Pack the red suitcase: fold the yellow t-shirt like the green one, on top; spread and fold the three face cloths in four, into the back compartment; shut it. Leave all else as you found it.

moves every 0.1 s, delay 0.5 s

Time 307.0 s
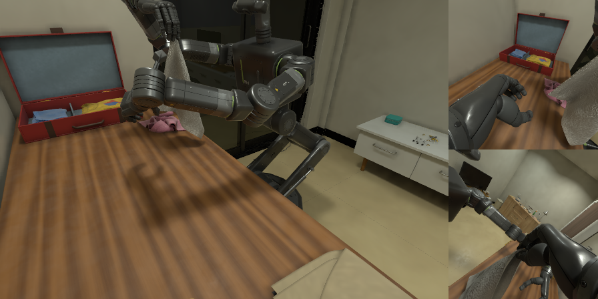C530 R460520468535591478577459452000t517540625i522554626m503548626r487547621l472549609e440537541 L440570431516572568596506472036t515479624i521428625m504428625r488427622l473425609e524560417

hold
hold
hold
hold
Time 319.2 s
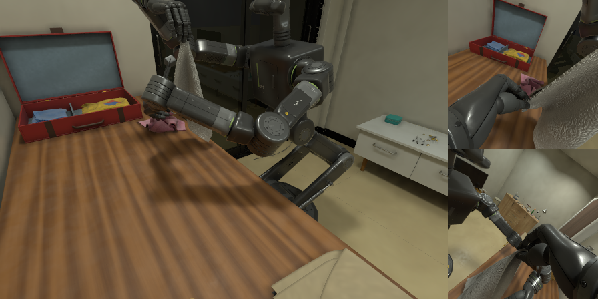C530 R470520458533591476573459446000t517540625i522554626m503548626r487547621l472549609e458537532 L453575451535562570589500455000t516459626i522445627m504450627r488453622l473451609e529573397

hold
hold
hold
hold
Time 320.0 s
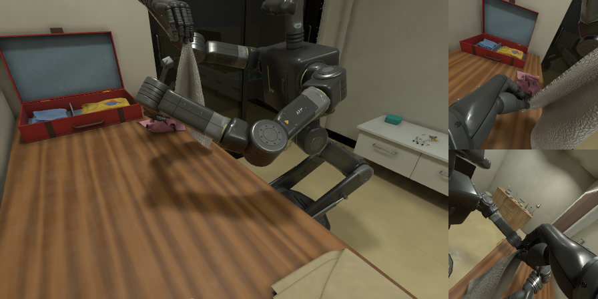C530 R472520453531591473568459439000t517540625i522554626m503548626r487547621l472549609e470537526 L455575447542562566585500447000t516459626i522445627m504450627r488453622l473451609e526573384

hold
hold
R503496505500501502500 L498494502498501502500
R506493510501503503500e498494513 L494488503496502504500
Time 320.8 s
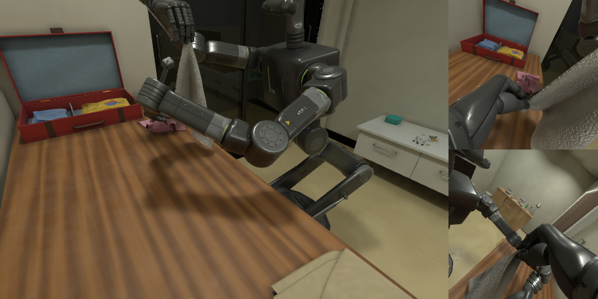C530 R473520452531591473568459439000t517540625i522554626m503548626r487547621l472549609e470537526 L455575446542562566585500447000t516459626i522445627m504450627r488453622l473451609e526574384

R510498524503507508500 L485475505490504508500
R510501524503507508500 L485476505490504508500
R509505523503506508500 L486475505491503508500
R509508522503506507500 L486474504491503508500
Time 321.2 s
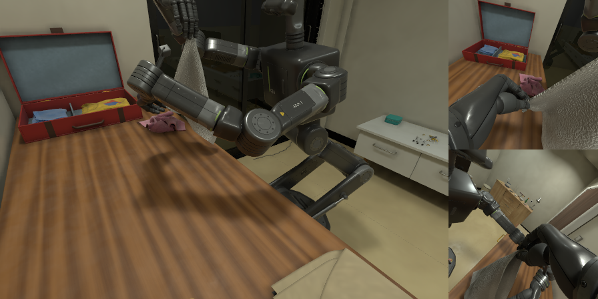C530 R475518457524594474567465435000t517540625i522554626m503548626r487547621l472549609e469534533 L451569447539570560583501444000t516459626i522445627m504450627r488453622l473451609e521567387

R508512521503506507500 L487474504491504508500
R506514519502506507500 L487475504490504508500
R504516518502506507500 L488478506490504509500
R502517517503506506500 L490480506490503509500
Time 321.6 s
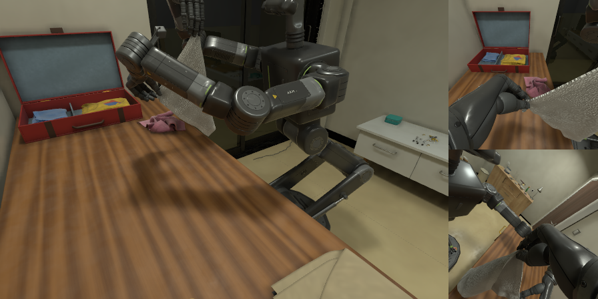C530 R478517466511597476564475427000t517540625i522554626m503548626r487547621l472549609e468532543 L445560448534581548579502439000t516459626i522445627m504450627r488453622l473451609e515555394

R502519515503505506500 L492484508491504509500
R501519513503505506500e503506522 L494487508491504508500
R501521512502505506500e503508521 L494489509490504508500
R500520512502505506500e503509519 L495490509490503508500
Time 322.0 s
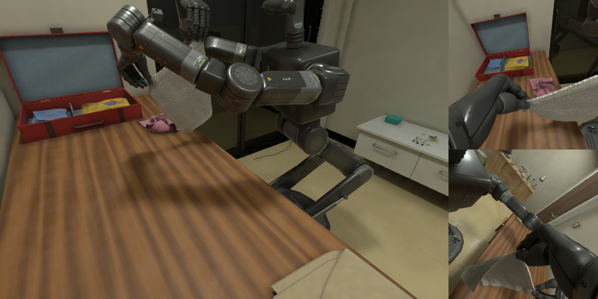C530 R480522475499598479559484421000t517539625i522554626m503548626r487547621l472549609e468534553 L438551449527589535576503435000t516459626i522445627m504450627r488453622l473451609e510544402

R500521510502504505500e503510517 L496491510490503509500
R499521508502504505500e503510515 L496494509491504508500
R499518506502503504500 L498496507493503507500
R500513504501502503500 L499498505495502505500
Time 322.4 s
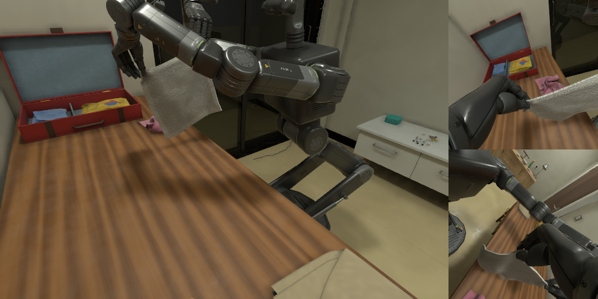C530 R480530482488598484553493416000t517539626i522554626m503548626r487547621l472549609e469537562 L434544452517596520572502430000t516459626i522445627m504450627r488453622l473451609e508535410

R500506502501501501500 L500499501
hold
L501498499500500500500
hold
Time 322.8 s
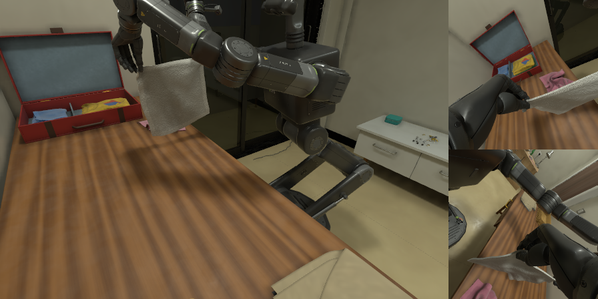C530 R479539486480597487549498413000t517539626i522554626m503548626r487547621l472549609e471540569 L431542455507600507568500426000t516459626i522445627m504450627r488453622l473451609e508530414

hold
hold
hold
hold
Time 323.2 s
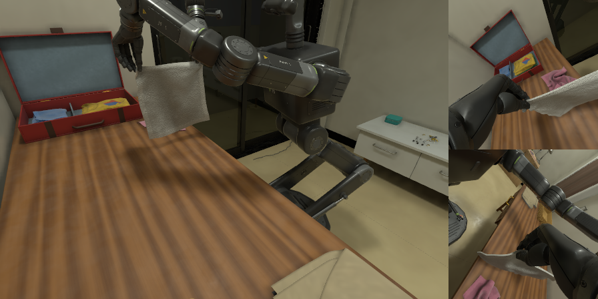C530 R478542487478597488547500412000t517539626i522554626m503548626r487547621l472549609e471542571 L430542456504600503567500426000t516459626i522445627m504450627r488453622l473451609e508530415

R502499499
hold
hold
hold
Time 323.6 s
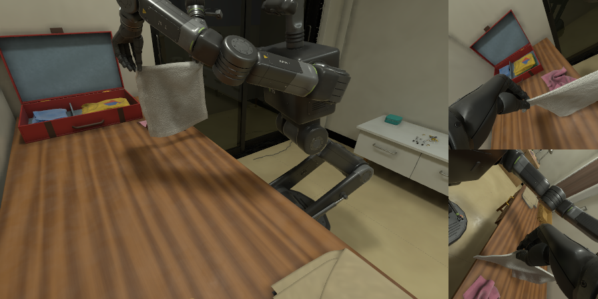C530 R479542487478597488548500412000t517539626i522554626m503548626r487547621l472549609e471542571 L430541456504600503567500426000t516459626i522445627m504450627r488453622l473451609e508530415

hold
hold
hold
hold
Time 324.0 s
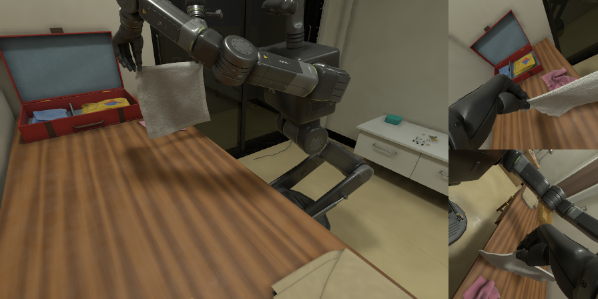C530 R479542487478597488548500412000t517539626i522554626m503548626r487547621l472549609e471542571 L430541456504600503567500426000t516459626i522445627m504450627r488453622l473451609e508530415

hold
hold
hold
hold
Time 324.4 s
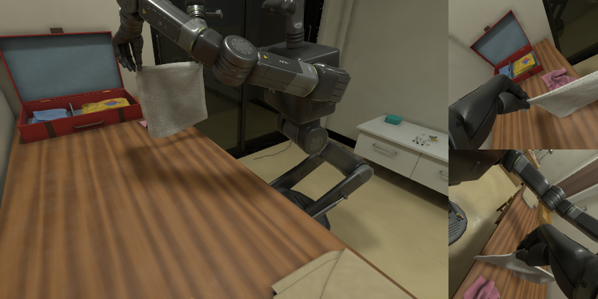C530 R479542487478597488548500412000t517539626i522554626m503548626r487547621l472549609e471542571 L430541456504600503567500426000t516459626i522445627m504450627r488453622l473451609e508530415

hold
hold
hold
hold
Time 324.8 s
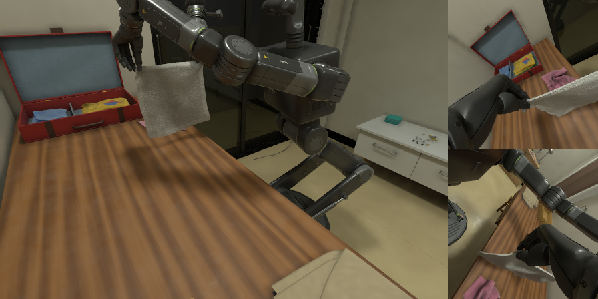C530 R479542487478597488548500412000t517539626i522554626m503548626r487547621l472549609e471542571 L430541456504600503567500426000t516459626i522445627m504450627r488453622l473451609e508530415

hold
hold
hold
hold
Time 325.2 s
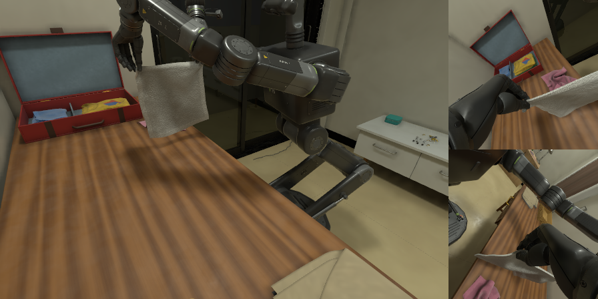C530 R479542487478597488548500412000t517539626i522554626m503548626r487547621l472549609e471542571 L430541456504600503567500426000t516459626i522445627m504450627r488453622l473451609e508530415

hold
hold
hold
hold
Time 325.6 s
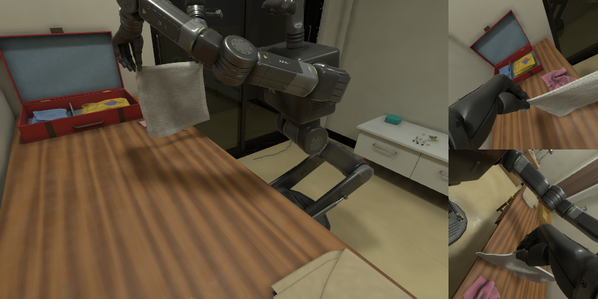C530 R479542487478597488548500412000t517539626i522554626m503548626r487547621l472549609e471542571 L430541456504600503567500426000t516459626i522445627m504450627r488453622l473451609e508530415

hold
hold
hold
hold
